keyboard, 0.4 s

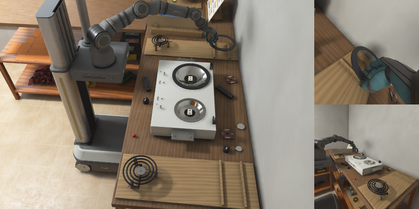R 321 1060 1476, 3 100 0, 99 -3 -11, 14, tips 12 27 104, 19 54 105, 4 54 103. Base. Camera 1140, 0 74 67, 100 0 0

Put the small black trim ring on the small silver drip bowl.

> a30 r35 s70 x14
